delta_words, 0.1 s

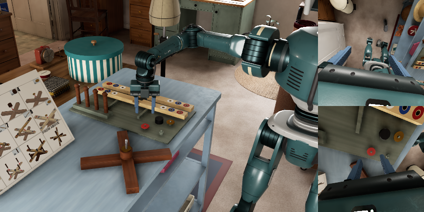R -40 655 1103, 0 100 0, 100 0 2, 52. L 520 340 664, 0 100 0, -82 0 57, 110. Base. Camera 1604, 1 50 87, 100 -2 0

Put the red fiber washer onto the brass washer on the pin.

R down 25 near 1 L right 0
